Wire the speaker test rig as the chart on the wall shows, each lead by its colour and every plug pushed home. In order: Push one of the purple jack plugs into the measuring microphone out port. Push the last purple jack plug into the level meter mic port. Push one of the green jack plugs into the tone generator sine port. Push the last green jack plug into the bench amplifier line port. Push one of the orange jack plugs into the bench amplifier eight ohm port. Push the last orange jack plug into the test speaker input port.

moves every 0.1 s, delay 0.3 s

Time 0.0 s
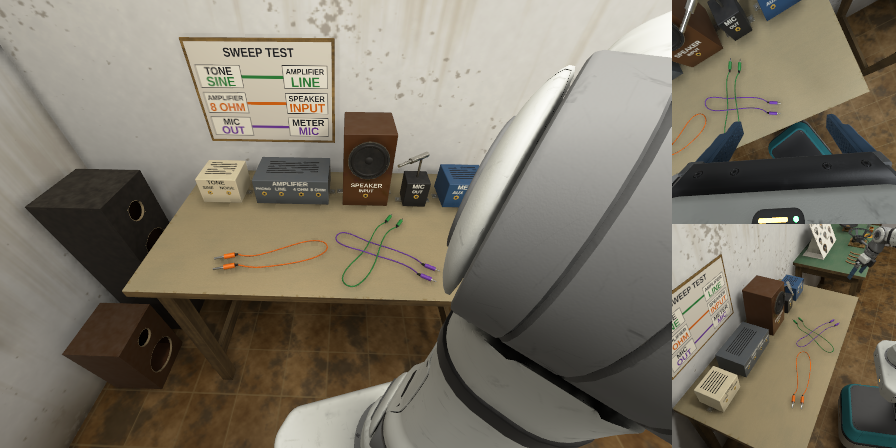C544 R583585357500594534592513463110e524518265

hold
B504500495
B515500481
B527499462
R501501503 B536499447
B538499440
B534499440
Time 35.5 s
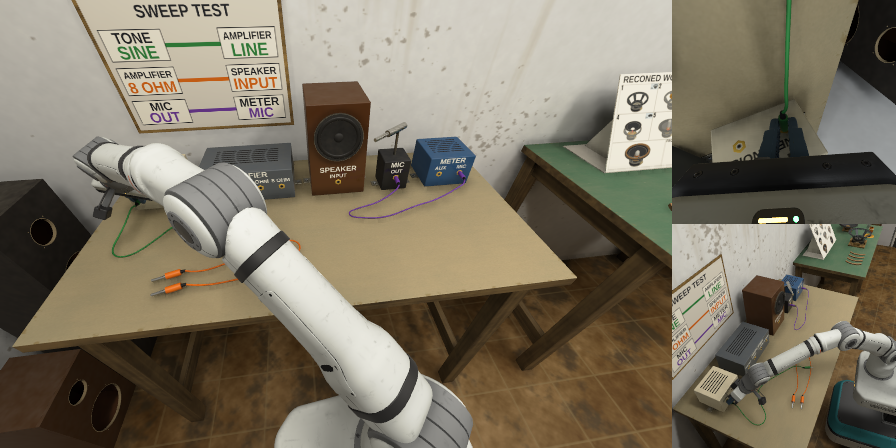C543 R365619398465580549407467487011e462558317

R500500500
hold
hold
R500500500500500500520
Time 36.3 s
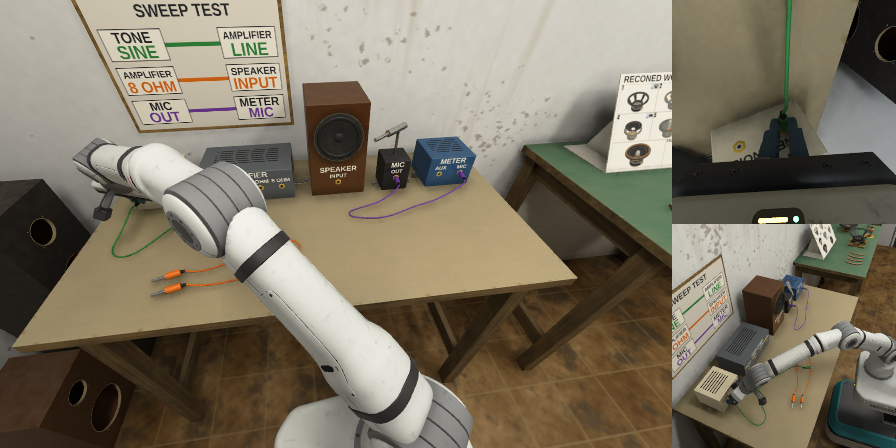C544 R365619397465579550407466487012e462557316

hold
R501497498500501500500
R506487494500506499500
R512478489500512497500
R525475485499521494500
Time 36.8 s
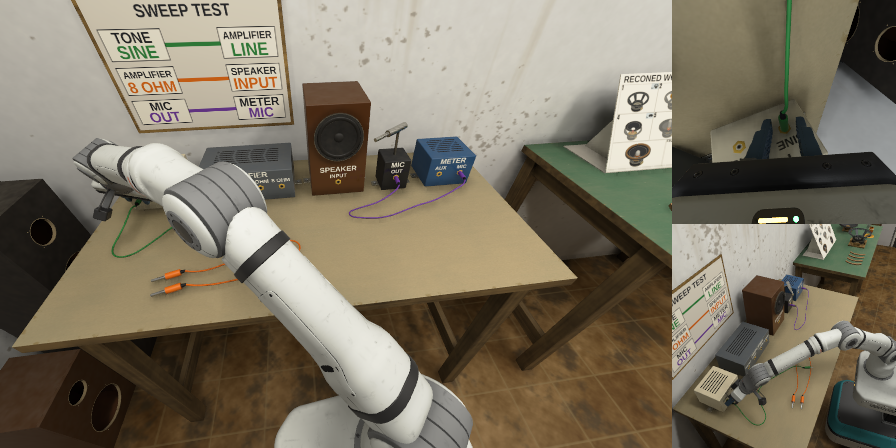C544 R365619397465579550407466487031e462557316

R537479483498530491500
R543486484498535490500
R544493486497536490500
R544499487495536491500
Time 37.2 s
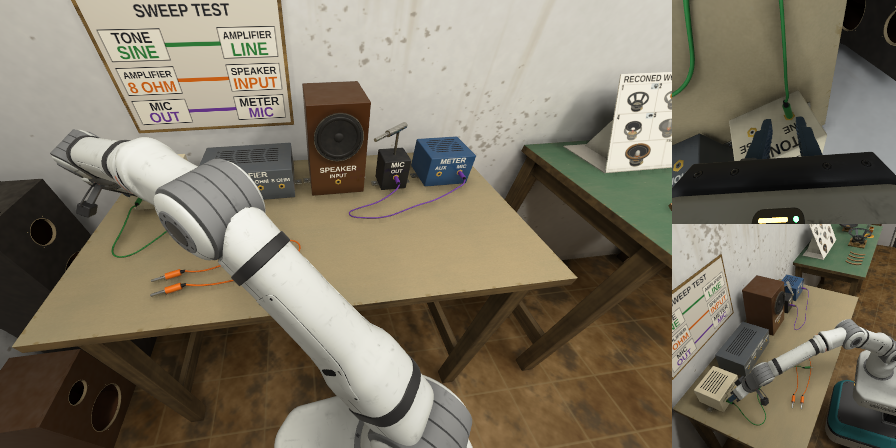C544 R371611393477581555405470504031e463554312

R545500486493535492500
R547503484492535492500
R547504484492533493500
R541507486494525495500
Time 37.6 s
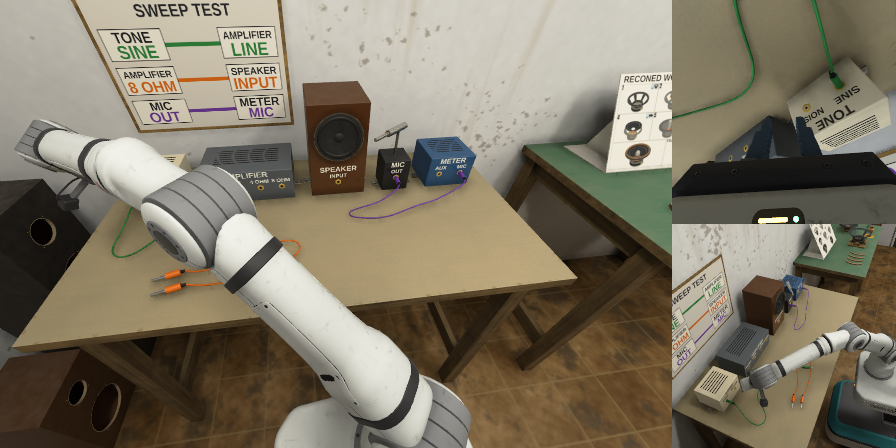C544 R389607387517584552416484553031e460555310

R532509489496516497500
R518506494497508499500
hold
hold
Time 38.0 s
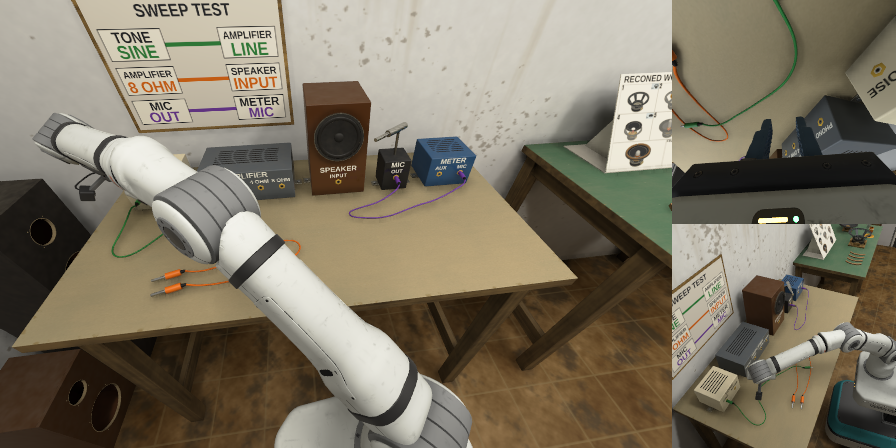C544 R408609381543585530447497585031e461556313

hold
R505501497500494500500
R511502495500487500500
R513501494500477500500
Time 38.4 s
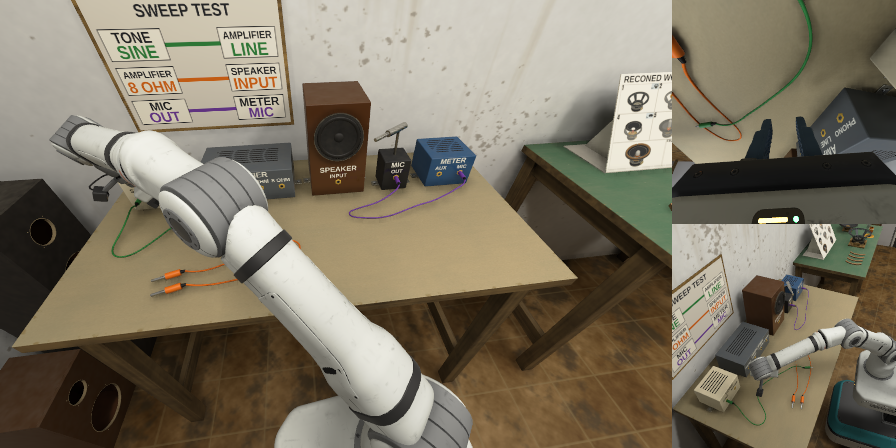C544 R412611380546585524453500588031e463555314

R512502496500470500500
R511502496500466500500
R509501496500465500500
R507501496500465500500
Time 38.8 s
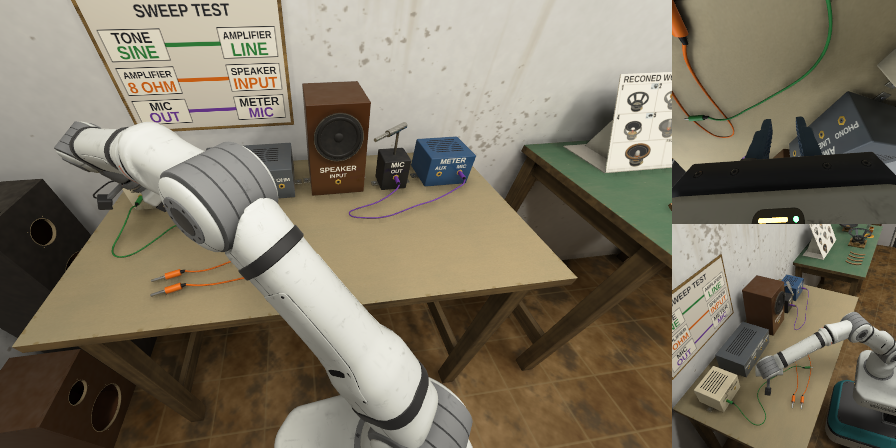C544 R416611378541585533437500578031e469546309

R507501497500465500500
R507501496499465500500
R505502495499465500500
R504502495500465500500
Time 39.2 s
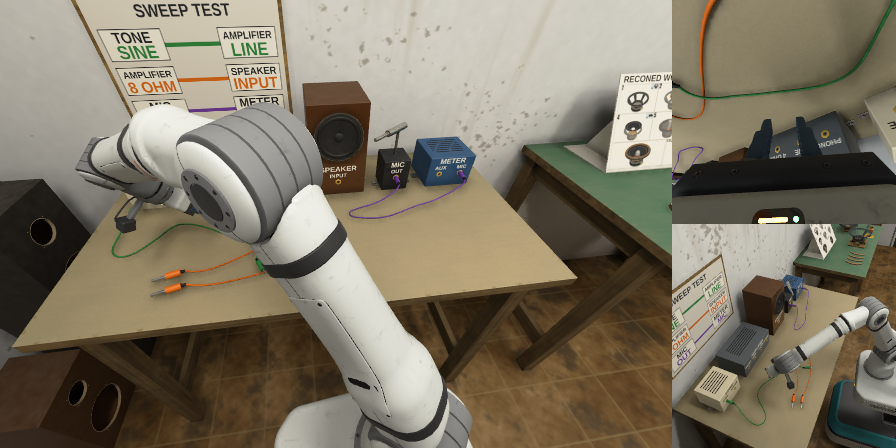C544 R420612377520585549407500537031e483533300

R505501495500465500500
R505501494499465500500
R504501493499466500500
R504501493500467500500
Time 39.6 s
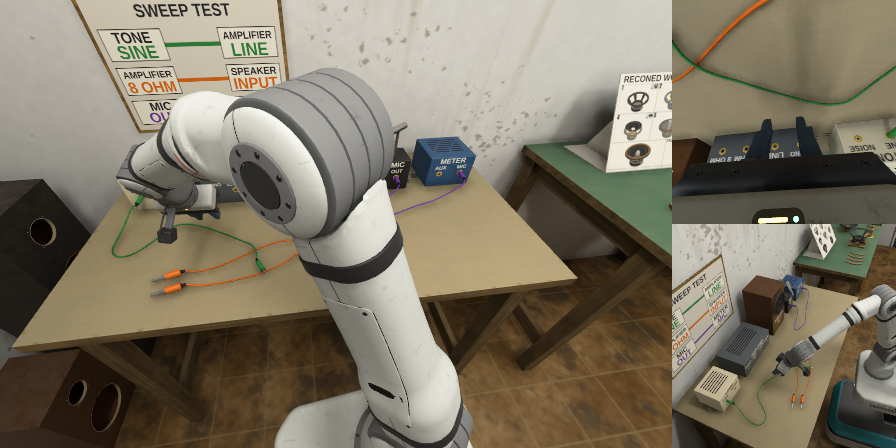C544 R422613375493585552401501485031e496525294

R504501493500469500500
R504501493500470500500
R504501493499470499500
R504501492500469499500
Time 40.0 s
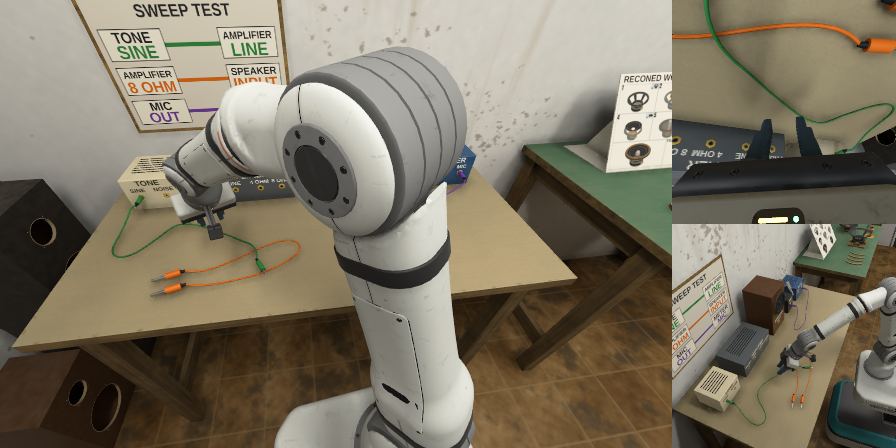C544 R424613372469586541420500439031e506522291

R505501492500467500500
R506501491500465500500
R507501491500464500500
R508501490500464500500
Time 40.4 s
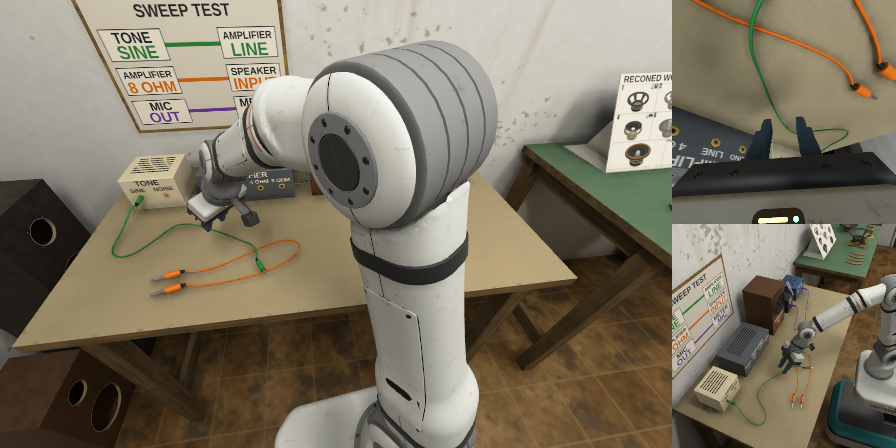C544 R426614369455586524454501411031e509522292

R509501491500464500500
R509501491500464500500
R510501491500465500500
R512501491500465500500
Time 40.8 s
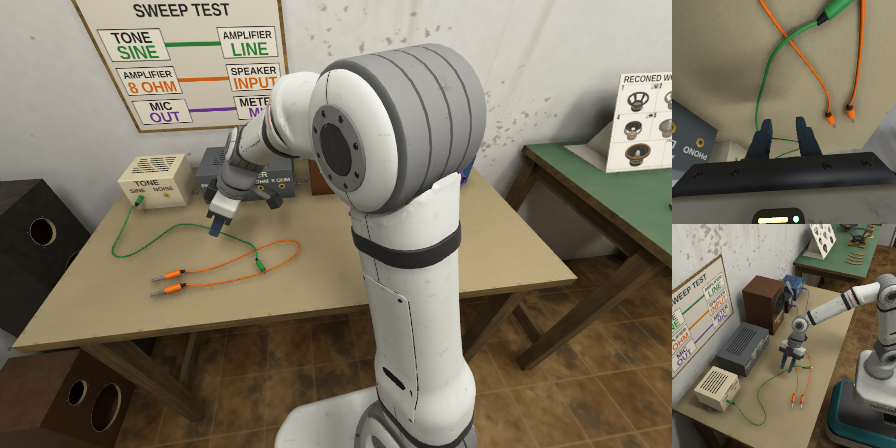C544 R430614365449586498504500400031e509523297

R512502491500465499500
R512502492500465499500
R513501492500465500500
R514501492500465500500
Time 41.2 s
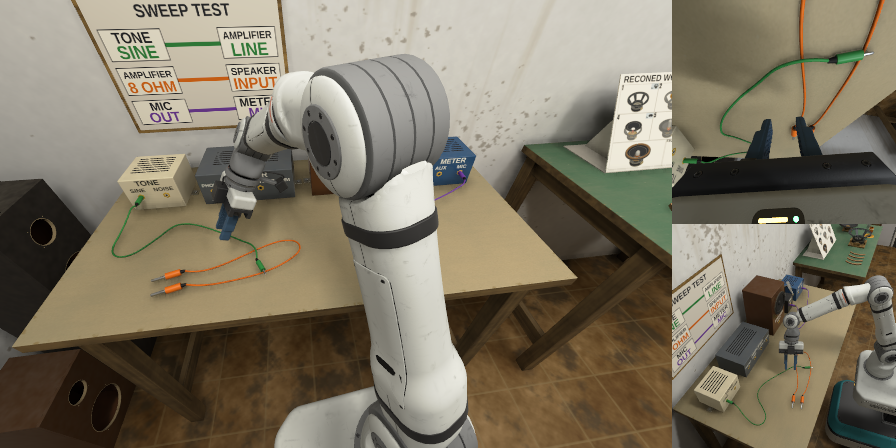C544 R434615362457586473554500416031e506526305

R515502493500465500500
R515502493500465500500
R516502493500465500500
R517501493500465500500
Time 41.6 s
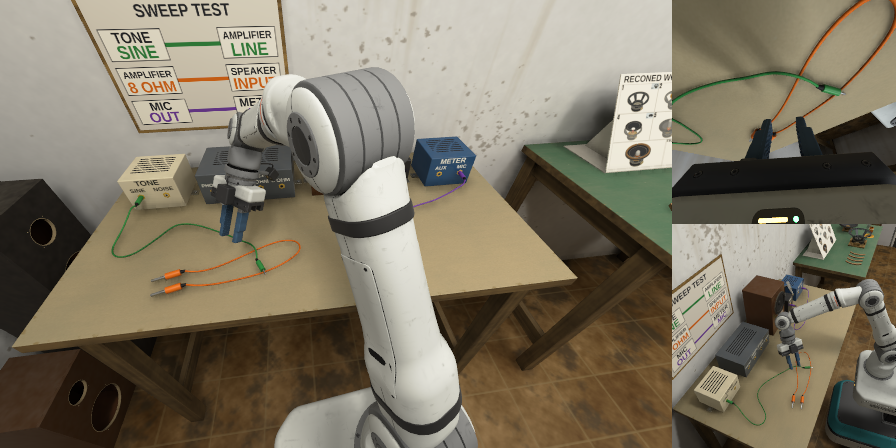C544 R440615358477586455589500454031e501530311

R518502493500466499500
R518502494501469500500
R516502494500477500500
R513501495500487500500
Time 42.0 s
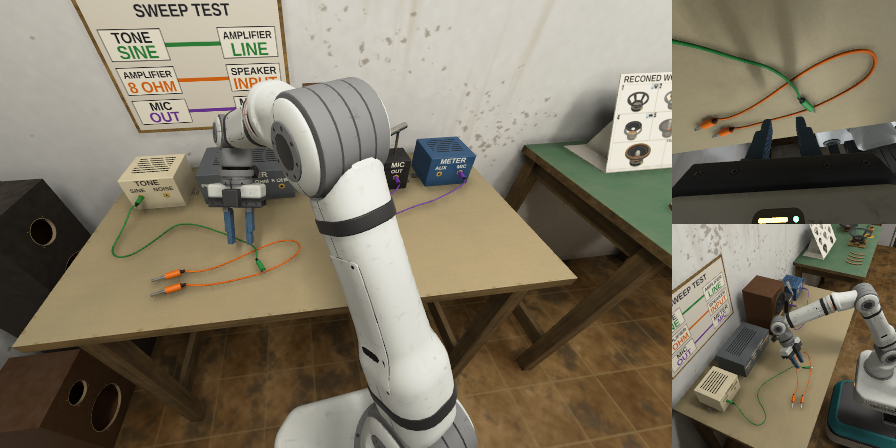C544 R447616355502586450600500505031e497532313

R507501497500494500500
hold
hold
R501507498500499500500
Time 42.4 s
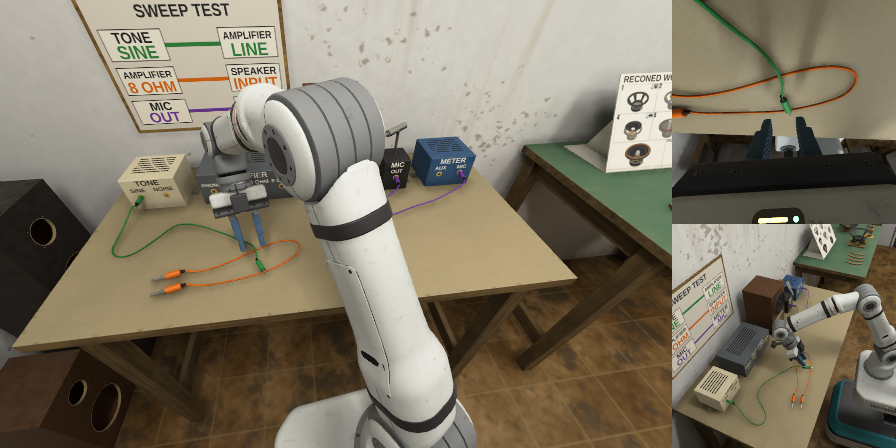C544 R453617353519586454592500538031e496532311

R502514495500497500500
R503519493500497499500
R503521493500497500500
R503519494500498500500
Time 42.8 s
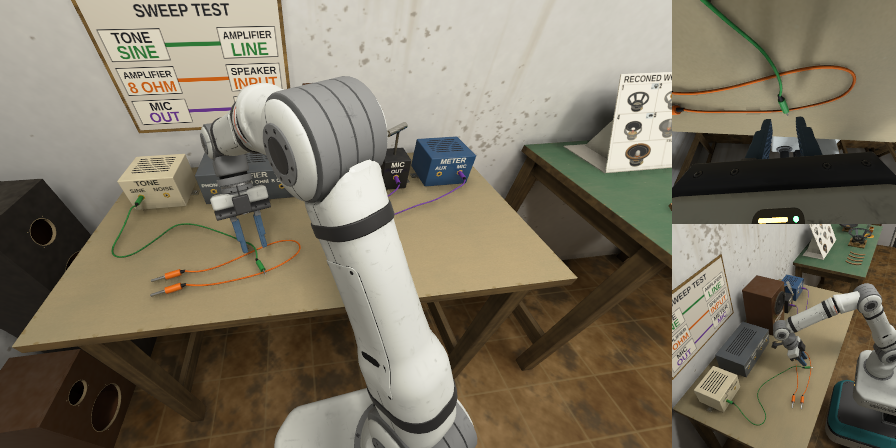C544 R454618352520587454591500541031e496532311

R502514496
R501507498
hold
hold
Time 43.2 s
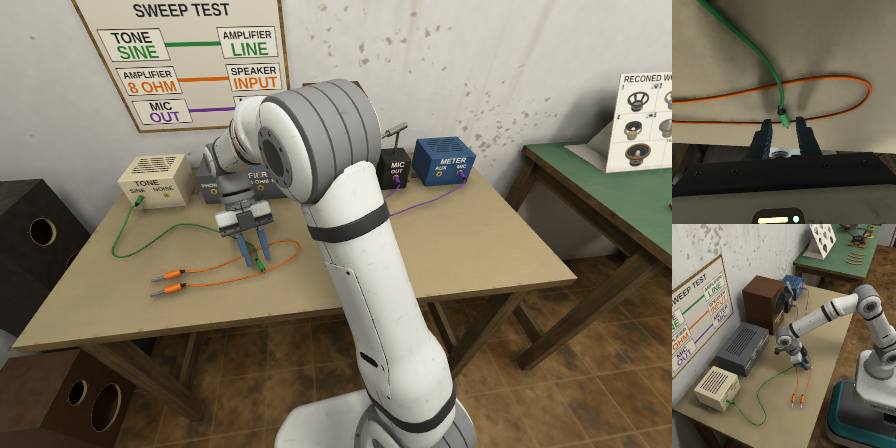C544 R455627349523586455589500545031e495532311

R500499500500500500469
hold
R500500500
hold
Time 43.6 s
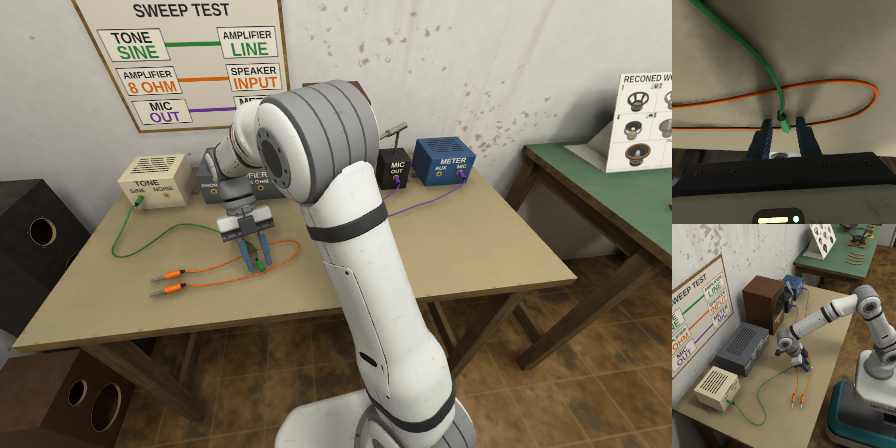C544 R456629349523586455589500545031e495532311

hold
hold
hold
hold
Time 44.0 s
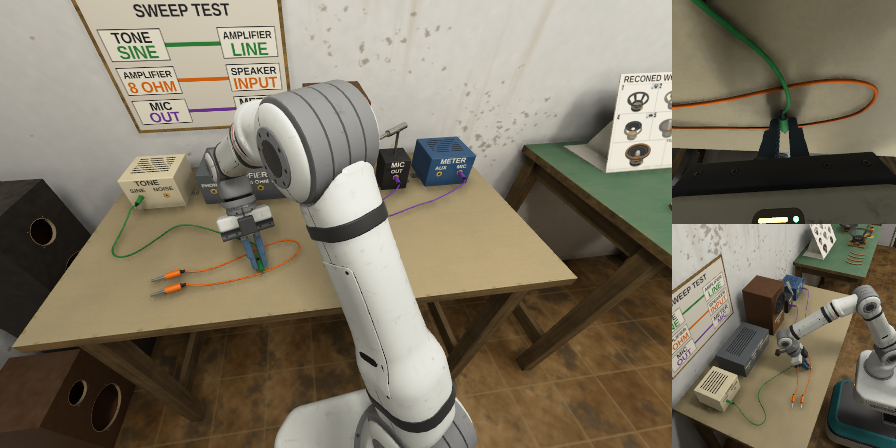C544 R456628349523586455589500545011e495532311

R499492501500505500500
R497484503500512499500
R494479505501521499500
R491479507501529498500
R490481508500533498500
R489485510500534498500
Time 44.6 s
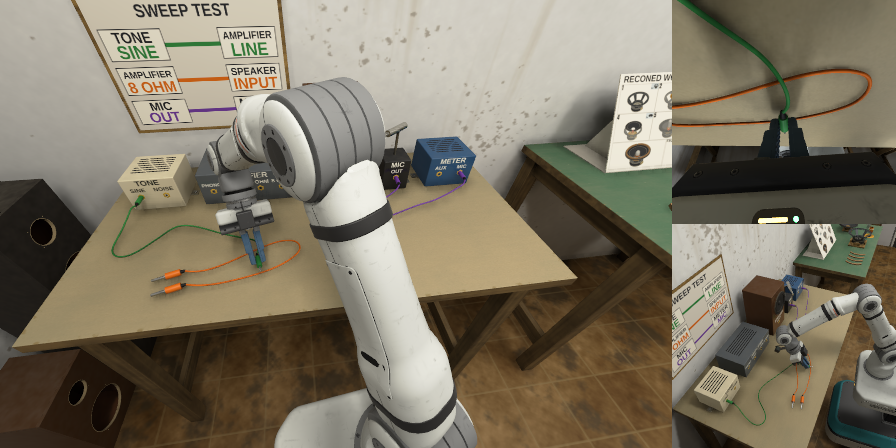C544 R455624350518586453594499533011e496532311

R488488512500534498500
R488490512499534499500
R488493513499534499500
R488495514499534498500
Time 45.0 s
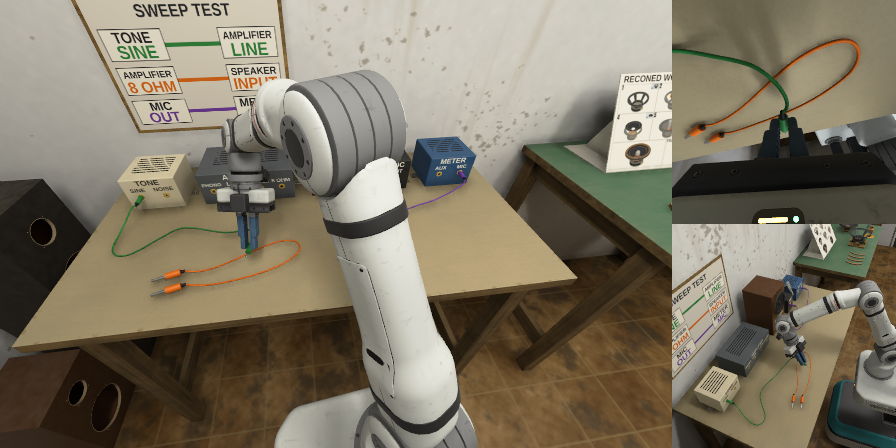C544 R450617354497587450599495485011e500530311

R488496514499534498500
R488497514499534499500
R488498514499534499500
R489499515498534499500
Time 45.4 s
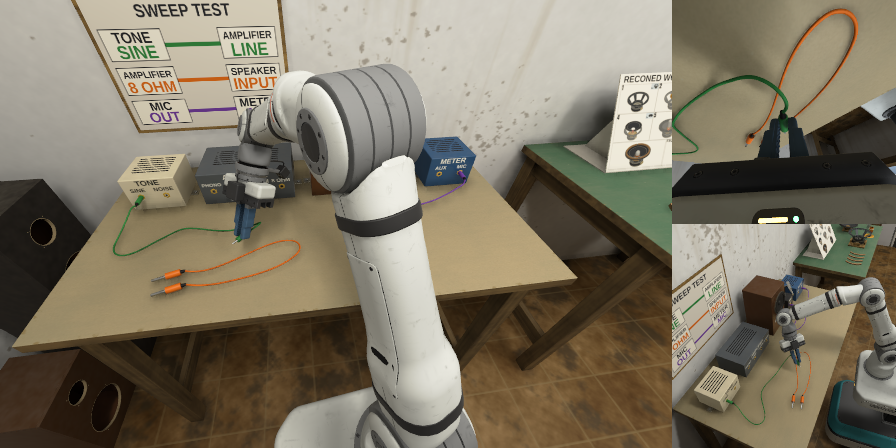C544 R445614360474586456579492439011e504529310

R490500516498534499500
R490500516498534500500
R490500515498534500500
R490500516498534500500
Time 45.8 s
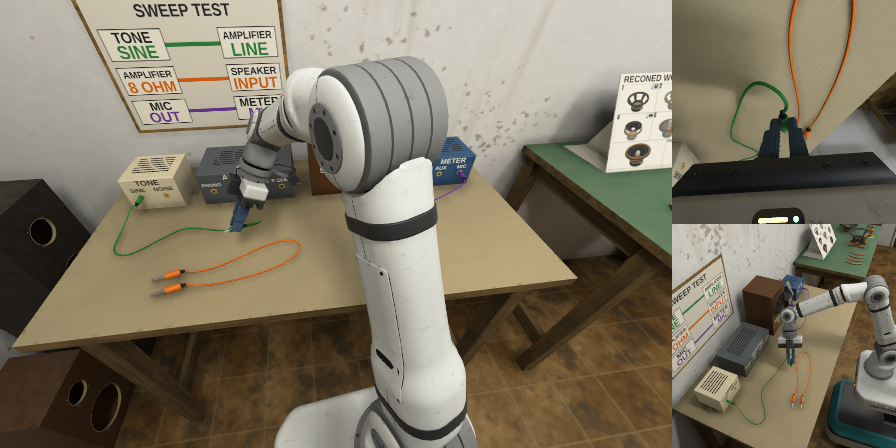C544 R440613366457586472539489408010e507527307

R490500516498534500500
R491501516498534500500
R492501517498534500500
R493501517498534501500
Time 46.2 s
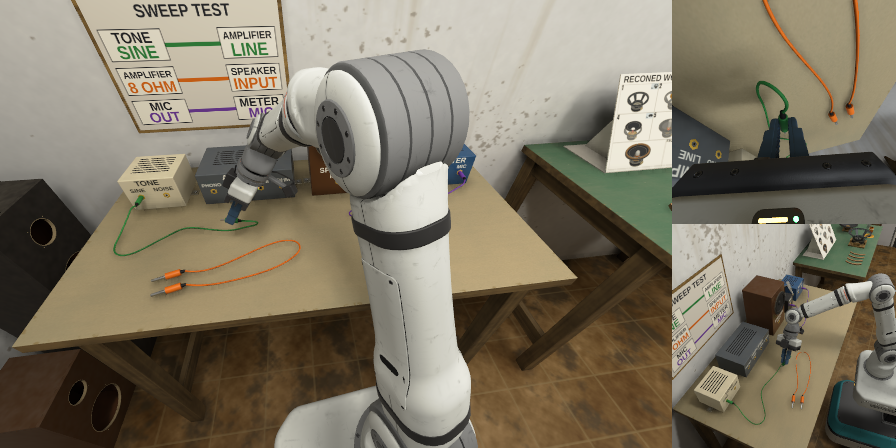C544 R436613373448585494489486402010e509525303

R493502518498534501500
R493502519499534501500
R494502520499534502500
R495503520499533502500
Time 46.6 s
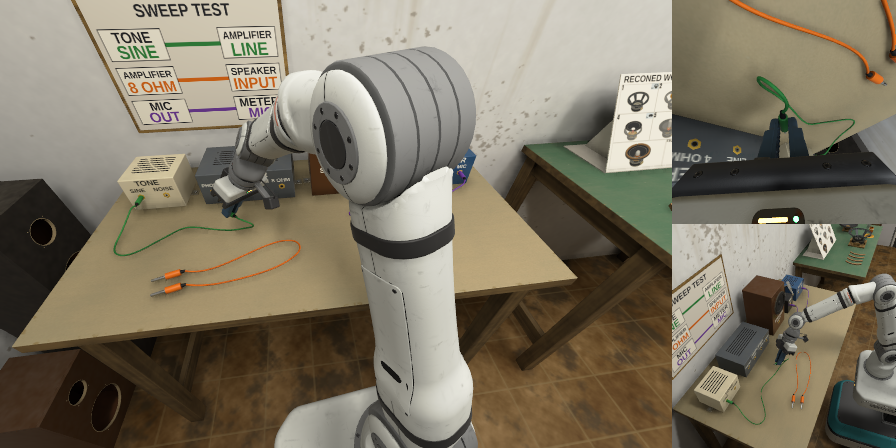C544 R432614380451585517443483420010e509524300

R495504521499533502500
R495505523499532502500
R497506522500525502500
R499507518500516501500
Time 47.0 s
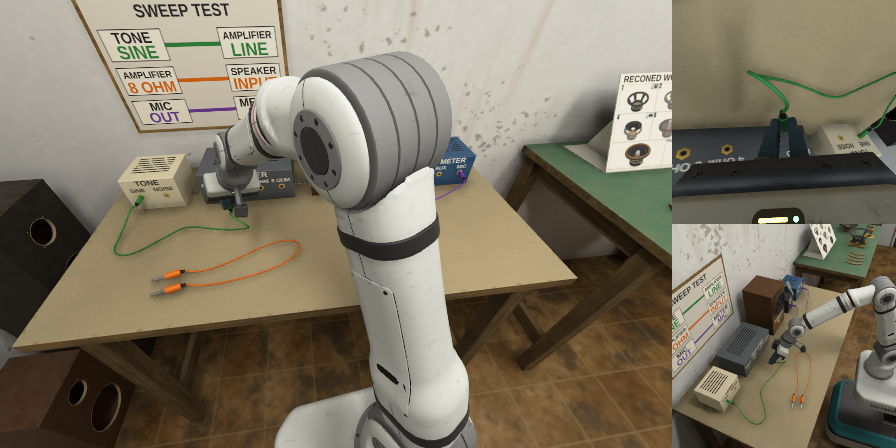C544 R430615389462585538412481456010e505525300

R500504510500508501500
R500501504
hold
hold
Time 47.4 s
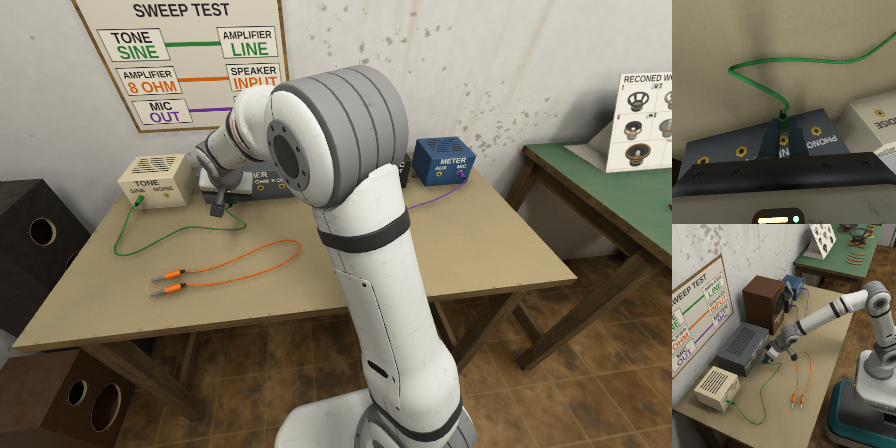C544 R428618397474584547403478485010e499528304

R501501505
R501501509
R501501511
R500500510
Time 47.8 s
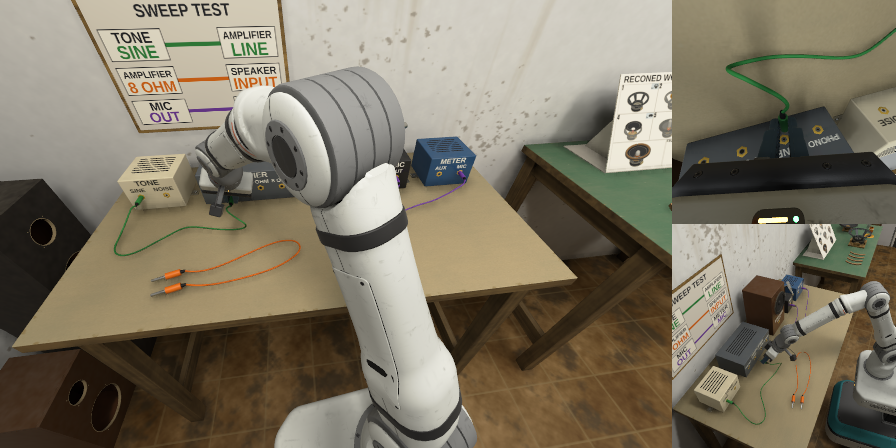C544 R428618397474584547403478486010e499528305

R499500508
R499500507
R499499506
R500500506
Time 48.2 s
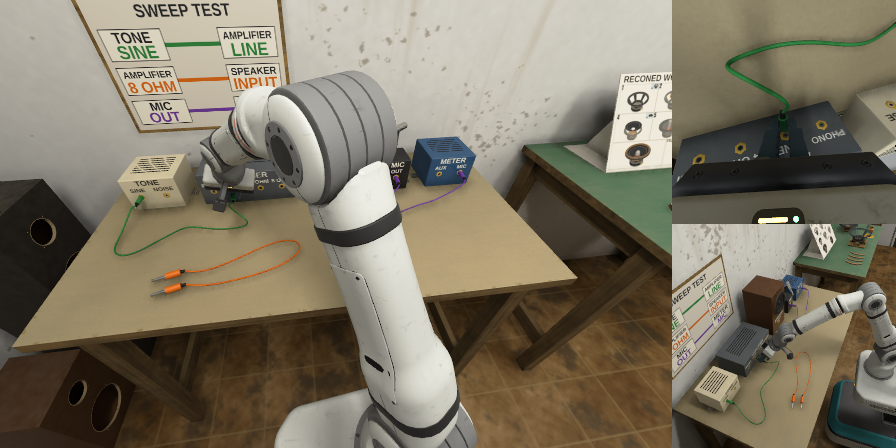C544 R428619402474584547403478486010e498530308

R499500507500500500500
R499500509
R498500510
R498500510
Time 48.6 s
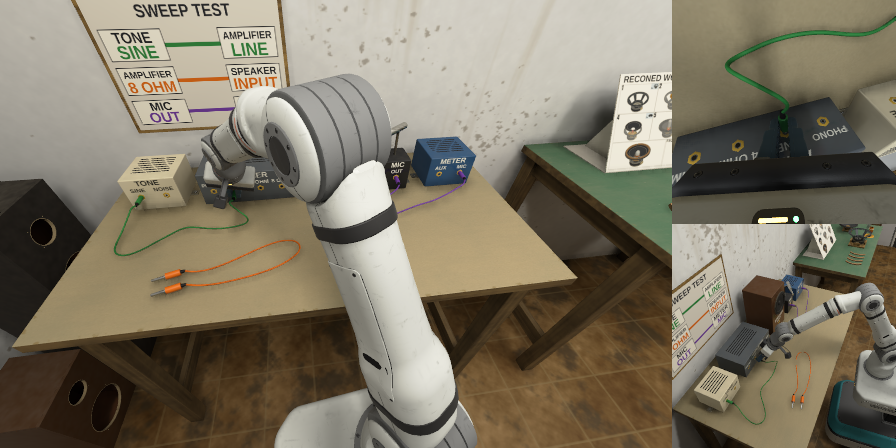C543 R428619404474584547403478486010e497531310

R498500511
R498500511
hold
hold
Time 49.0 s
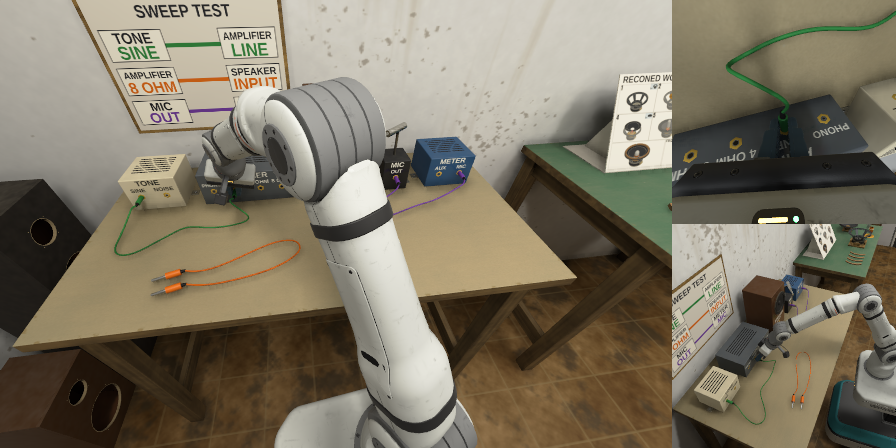C543 R428618407475585546403478487010e496532312

R499500503
R500500499
R500500498
hold
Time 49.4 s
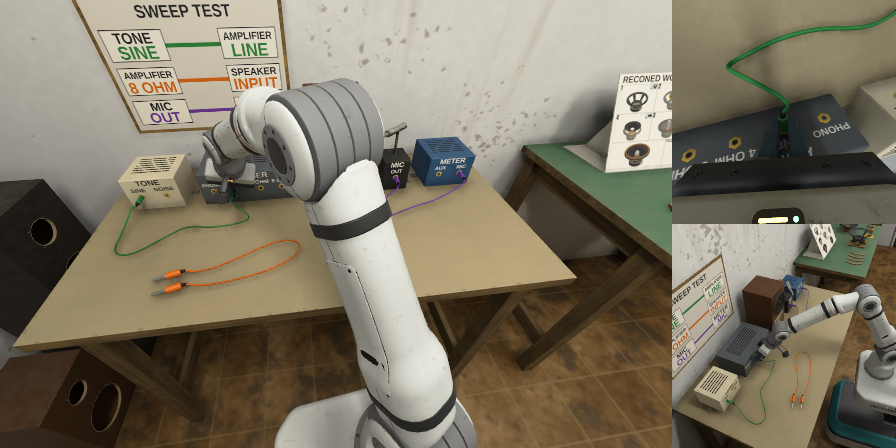C543 R428619407475585546403478487010e496532313

hold
R500500498500500500523
hold
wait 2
R500499499
